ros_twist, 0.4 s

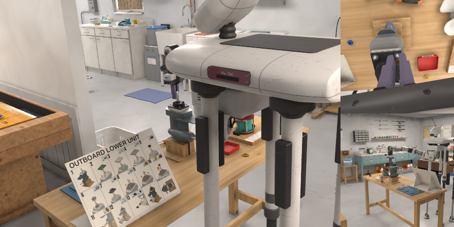R 791 -308 300, 0 0 -100, 20 -98 0, 9. Base. Camera -610 892 858, 73 -60 -33, -65 -75 -7

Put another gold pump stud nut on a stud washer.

twist: {linear: {x: 0.000, y: 0.002, z: -0.010}, angular: {x: 0.00, y: 0.00, z: 0.00}}
gripper: {position: 0.007}
cmd_vel: {linear: {x: 0.000, y: 0.000}, angular: {z: 0.000}}
